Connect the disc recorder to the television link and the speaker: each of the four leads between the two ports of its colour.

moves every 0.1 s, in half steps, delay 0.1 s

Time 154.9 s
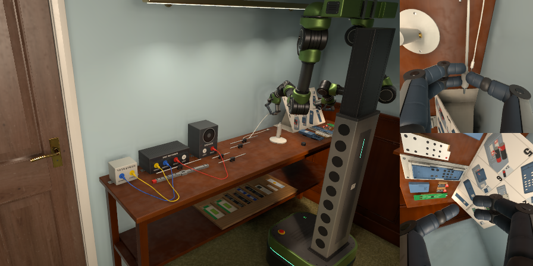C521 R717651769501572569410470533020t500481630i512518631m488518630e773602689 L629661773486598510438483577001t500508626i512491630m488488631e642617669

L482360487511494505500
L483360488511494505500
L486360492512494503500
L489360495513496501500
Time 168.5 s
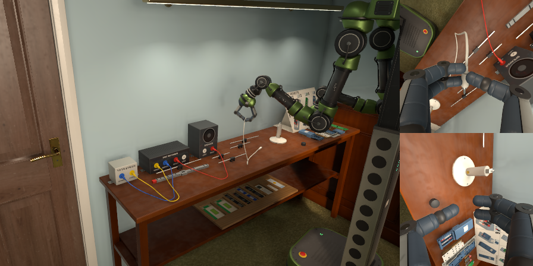C521 R669659722454575548456434561020t500481630i512518631m488518630e763616667 L565636652496600500403496526001t500508626i512491630m488488631e651617607

L501500498
hold
hold
hold
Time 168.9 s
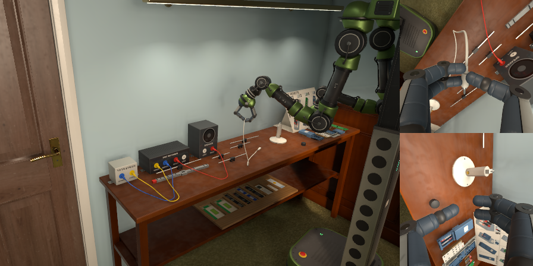C521 R669659722454575548456434561020t500481630i512518631m488518630e763616667 L564636652496600500403496526001t500508626i512491630m488488631e651617607

hold
R503498499 L504498502
hold
hold
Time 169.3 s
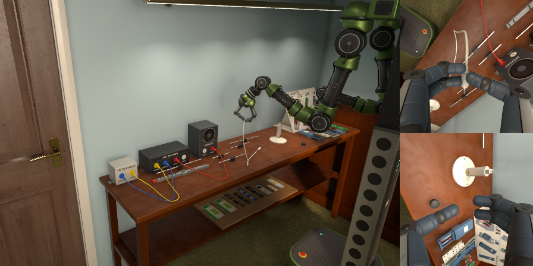C521 R669659722454575548456434561020t500481630i512518631m488518630e763616667 L565636652496600500403496526001t500508626i512491630m488488631e651617607

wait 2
L503498499
L506498501 B501501501
L511498500 B503502502
L515498500 B505502502
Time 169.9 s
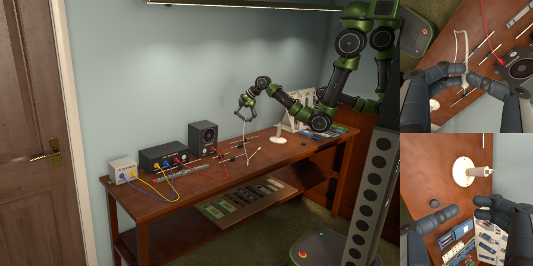C521 R669659722454575547456434561020t500481630i512518631m488518630e763616667 L565636652496600500403496526001t500508626i512491630m488488631e651617607

L517500501 B507503503
L523500504500502500500 B509504504
L526500505 B510504505
L531500505500504500500 B510504505
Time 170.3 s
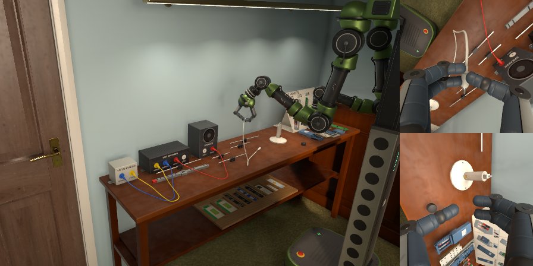C521 R664659722453575547455434560020t500481630i512518631m488518630e760616668 L564636652496600500403496525001t500508626i512491630m488488631e650618606

L535498505 B511505506
L540498503500504500500 B512506506
L542498504 B513507507
L541498506501504498500 B514507507
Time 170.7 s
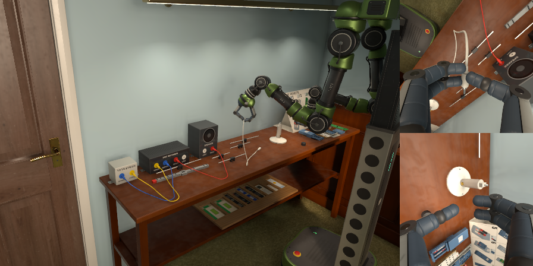C521 R657659723452575546454434559020t500481630i512518631m488518630e754616671 L564636652495600500403496525001t500508626i512491630m488488631e649618605

L543500506501504498500 B515507507
L545498507 B515506507
L547500508500504500500 B514506508
L545498507500504500500 B514507508
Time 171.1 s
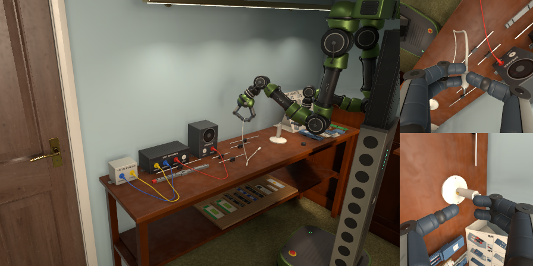C521 R648659724451575545453434558020t500481630i512518631m488518630e746616674 L563636652496600500403496525001t500508626i512491630m488488631e647619604

L546498505500504500500 B514507507
L542498504500504500500 B513506506
L540500505500504500500 B512506506
L537498506500504500500 B512506506
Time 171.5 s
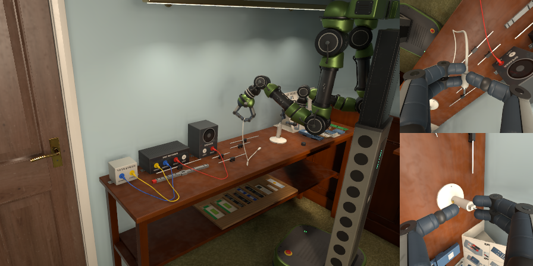C521 R640659725450575544451434557020t500481630i512518631m488518630e739616676 L563636652496600500403496525001t500508626i512491630m488488631e645619602

L535498505 B511505506
L531500503500502500500 B509504505
L529498504500502500500 B508503504
L525498503 B506503503
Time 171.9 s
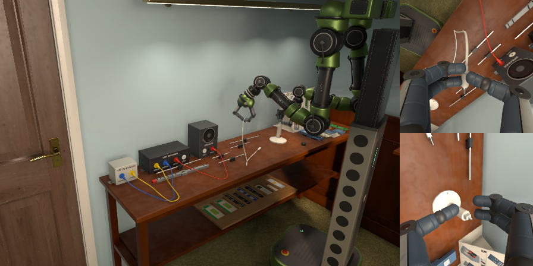C521 R633659725450575543450434557020t500481630i512518631m488518630e733616679 L563636652496600500403496525001t500508626i512491630m488488631e644619599

L519498502500502500500 B505502502
L513498500 B503501501
L509498500
hold
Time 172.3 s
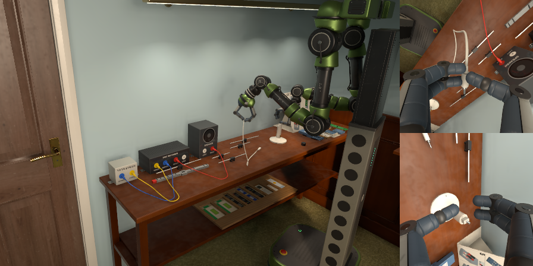C521 R631659725449575543450434556020t500481630i512518631m488518630e730616680 L564636653496600500403496525001t500508626i512491630m488488631e643619598

hold
hold
hold
hold
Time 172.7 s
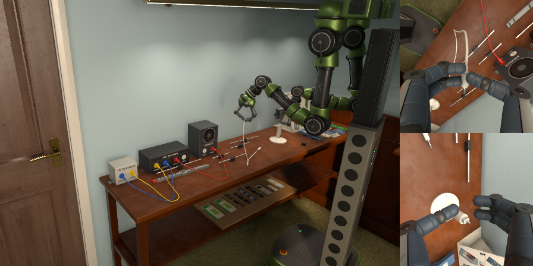C521 R631659725449575543450434556020t500481630i512518631m488518630e730616680 L565636653496600500403496525001t500508626i512491630m488488631e643619598

hold
R489514495497500501500
R475530488496502500500
R452550480493504501500
R432560471488506501500
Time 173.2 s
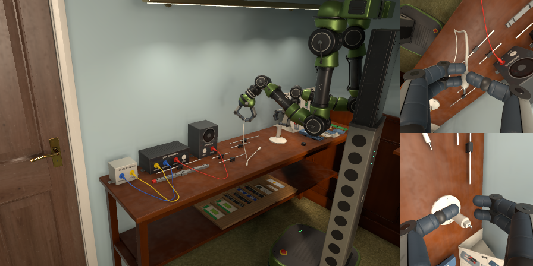C521 R628662724449575542451435558020t500481630i512518631m488518630e729616680 L565636653496600500403496525001t500508626i512491630m488488631e643619598

R407556458478506495500
R386542446468508488500
R373522436459508479500
R373508431454506470500
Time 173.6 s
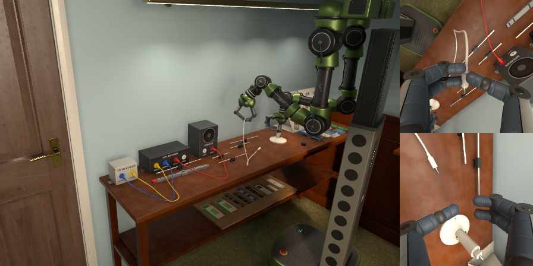C521 R613671718454582534451444567020t500481630i512518631m488518630e716618686 L565636653496600500403496525001t500508626i512491630m488488631e643619598

R388512436457500465500
R410528446463492461500
R442548458472484461500
R469562471479476460500
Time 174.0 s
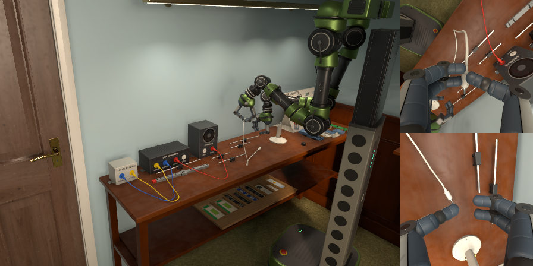C521 R595675707472595514443472577020t500481630i512518631m488518630e688617693 L564636653496600500403496525001t500508626i512491630m488488631e643619598

R499572482485468460500
R521576488489462462500
R536570492490462465500
R543560493490464469500
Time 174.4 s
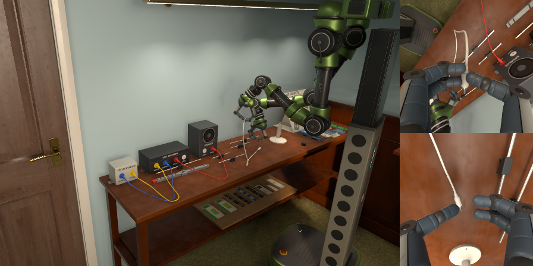C521 R595687704492600502426493567020t500481630i512518631m488518630e670611697 L564636653496600500403496525001t500508626i512491630m488488631e643619598

R535548496492476479500
R521538497
R509524500
hold
